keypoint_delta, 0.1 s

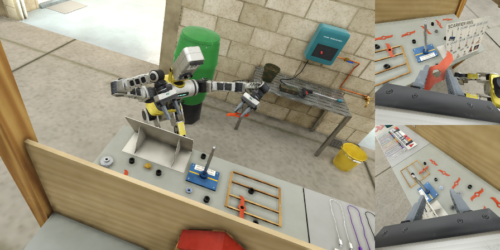R 63 739 887, 52 68 -52, -70 0 -71, 60. L 465 812 1078, -58 68 -45, -61 0 79, 41. Base. Camera 1169, 12 66 74, 98 -18 0

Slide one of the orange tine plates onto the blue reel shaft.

R500500500501500500501500500 L500499500506501492494501508 B530499433
